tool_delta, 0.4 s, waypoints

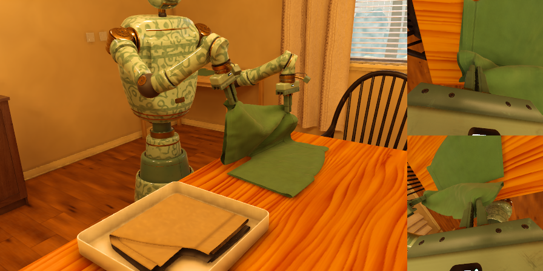R 99 298 1269, 29 94 19, -68 34 -65, 9. L 359 403 1508, 5 100 -5, -74 0 -68, 4. Base. Camera 1332, -1 32 95, 100 3 0

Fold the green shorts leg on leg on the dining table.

R534501502500498501496 L520500502500499501499 B500500500
